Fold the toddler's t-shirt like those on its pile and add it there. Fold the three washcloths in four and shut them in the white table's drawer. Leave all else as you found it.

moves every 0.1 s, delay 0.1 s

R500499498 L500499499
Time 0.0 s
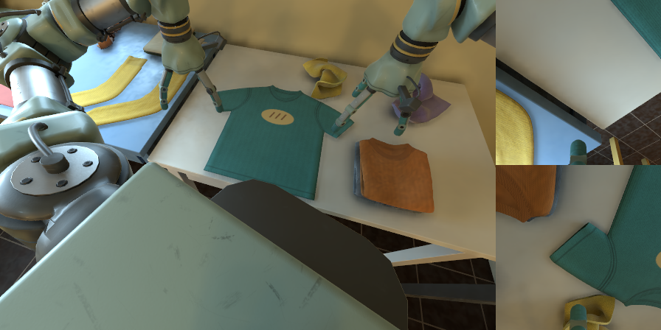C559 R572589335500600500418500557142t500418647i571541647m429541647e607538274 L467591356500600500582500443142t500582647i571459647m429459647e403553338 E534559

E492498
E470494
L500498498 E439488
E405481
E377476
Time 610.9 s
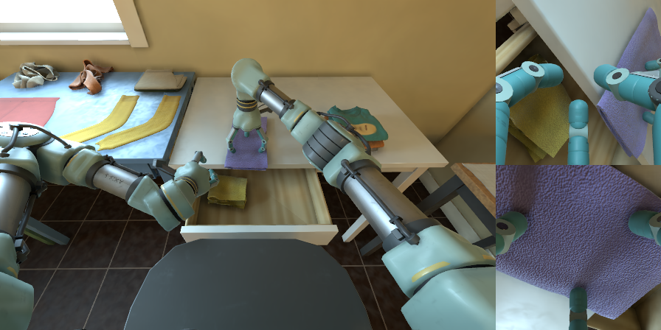C549 R498617378500600500501500400091t500447647i546526647m454527647e543569324 L465614348504555584503416555030t500523646i520489647m480489646e398561312 E500549

Ri501502500m501500500
Rm501500500
hold
R501499497i500501500
R501499496
hold
R502499496m499500500
R502499496t500501499
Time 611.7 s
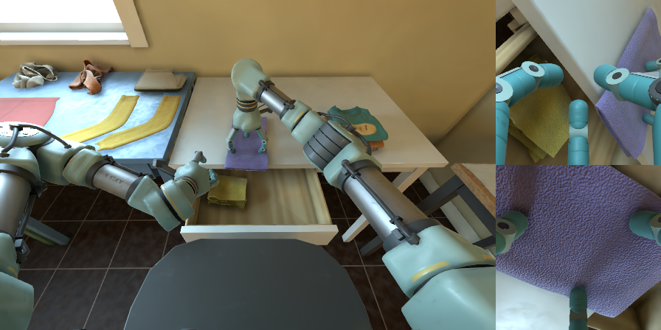C549 R498617378500600500501500400091t500447647i546527647m454526647e543570324 L465614348504555584503416555030t500523646i520489647m480489646e398561312 E500549

hold
Rm500501500
R501499498
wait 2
Lt500501500i501499500m499499500
R501497498501500500500t500500501 Lt500504500i504498500m496498500
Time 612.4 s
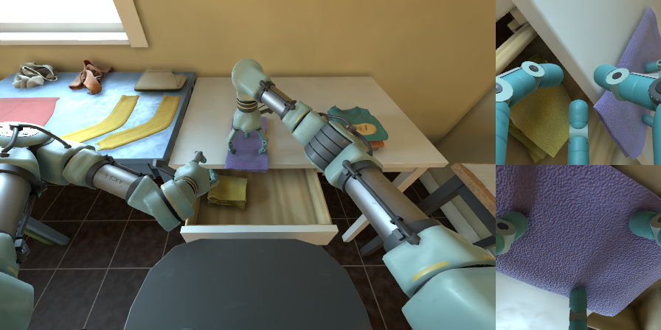C549 R499617377500600500501500400090t500447646i546527647m454526647e544570324 L465614348504555584503416555030t500523646i520488647m480489646e398561312 E500549

R501494497502500500500
R502489496503500500500 L502498499m497498500
R502485496503500500500t500504500i496498500m504498500
R502483495505499500500t500512500i490494500m510494500 L504498499
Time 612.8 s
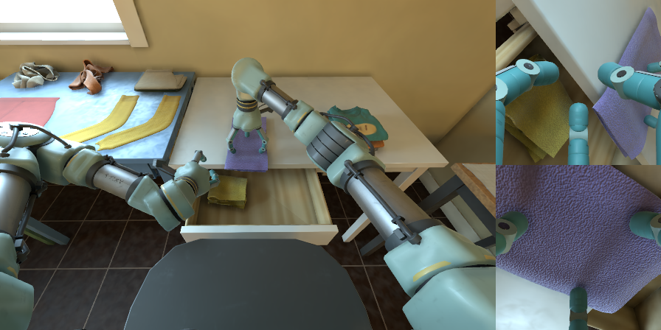C549 R499615377500600502501502400090t500447647i546527647m454527647e545570324 L465614348504555584503416555038t500527646i524487647m476487646e398561312 E500549

R502483494507499501500m510494500 L504499498500501500500
R504485489511498501500t500512500i490494500m510494500 L505500498500502500500
R506487483514496502500t500512500i490494500m510494500 L506500498500504500500
R509489476517495503500t500513500i490494500m510494500 L507501498500504501500
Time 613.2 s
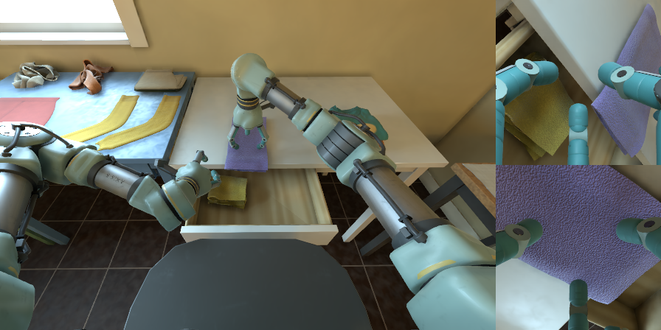C549 R499610375499599512503512401065t500461647i535521647m465520647e550570324 L467614348506555584503416555039t500527646i524486647m476486647e398561312 E500549

R510490471518495503500t500506500i490494500m510494500 L509501497500504501500
R512491466518495503500t500505500i496497500m504497500 L510502497499504500500
R512492465518495503500t500501500m501499500 L511503496499504500500
R513494465518494503500t500508498i494496498m506497498 L511503497499505500500
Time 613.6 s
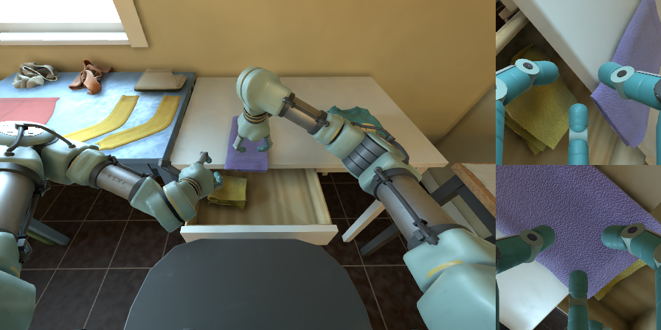C549 R502607366495594533508533406044t500471647i526515647m474515647e565575323 L469615347510555583506417555039t500527646i524486647m476486647e399561313 E500549

R512495467517494503500t500501500i498499500m502499500 L512503497500505500500
R512498471517495503500t500505498i494496498m506497498 L511503497500505500500
R511501475516495503500t500498501i501501501m499501501e522525484 L511503497500504500500
R511508478515495502500e519533480 L511504498499504500500
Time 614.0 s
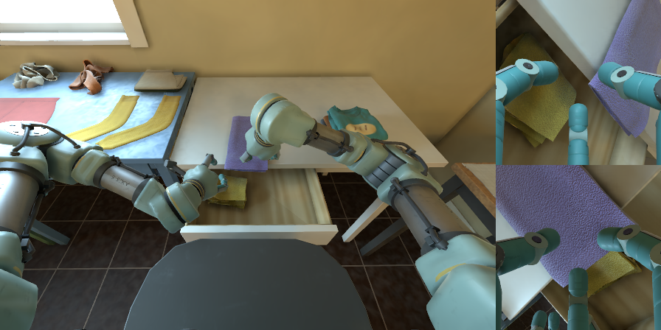C549 R506606356488585551512552416035t500475646i522513646m478513646e577580319 L473617347514556582510417555039t500527646i524486647m476486647e400562314 E500549

R511513479515496502500t500497501 L512505498499504500500
R512520481514496502500 L512506498499505500500
R511524481514496502500 L513506498499505500500e508499504
R511526483514496502500 L512505498499505500500e507497504
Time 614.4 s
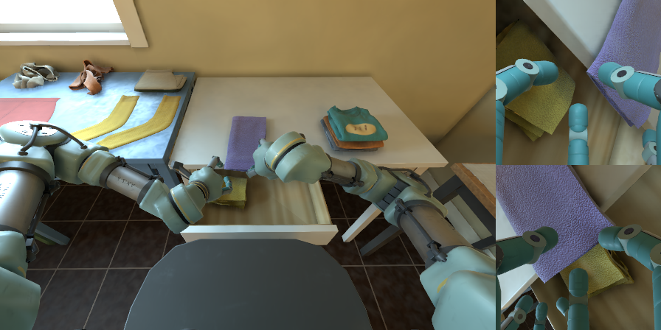C549 R510611350483574565515567427039t500472647i524514647m477514647e583592311 L477619346518557580512418555039t500527646i524486647m476486647e402563315 E500549

R509525485515496502500 L511504498500505501500
R507521489515496502500 L509503498500505501500
R504515493513496502500 L508502499500504500500
R502509497509497501500 L507501501
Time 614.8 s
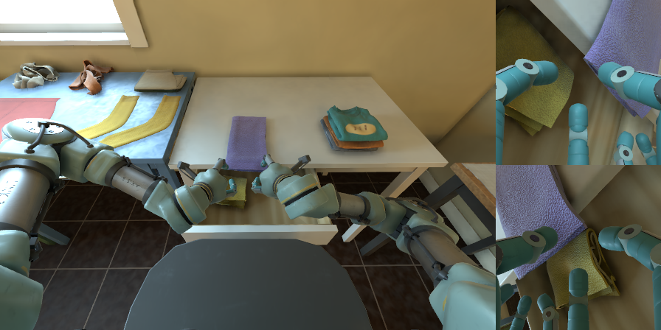C549 R513619346478562575516578440039t500472647i524514647m476514647e591604300 L481621346523557579516418555039t500527646i524486647m476486647e404562316 E500549

R500505501 L506500503
R499502506 L505500505
R498501509 L504499508
R497500511 L503499510
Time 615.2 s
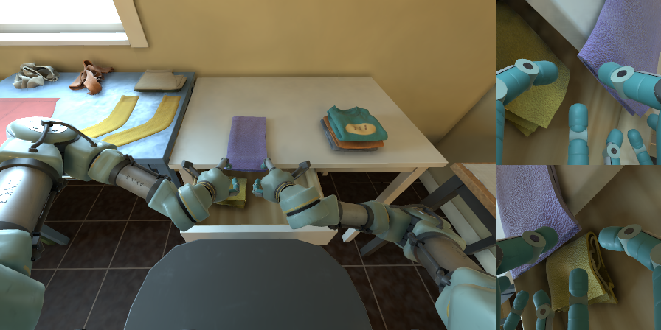C549 R513621347476558578517582445039t500472647i524514647m476514647e594606296 L483621347524557578517418555039t500527646i524486647m476486647e406562317 E500549

R496500512 L503499512
R495500513 L503499513
R496500514 L503499513
R496500513 L503499512
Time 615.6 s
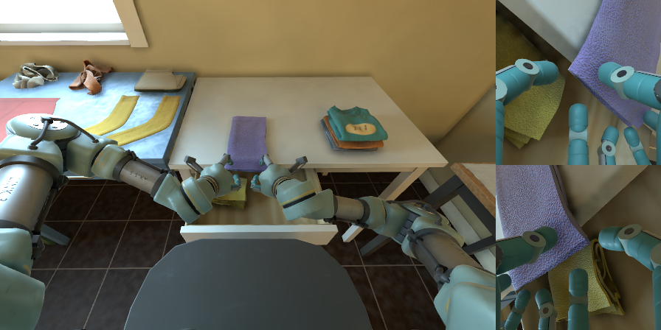C549 R511622352476558578517582445039t500472647i524514647m476514647e593604298 L484622352524557579517418555039t500527646i524486647m476486647e406561317 E500549

R497500512 L502499510
R498499508 L502499507
R498499505 L501499505
R499499502 L501498502
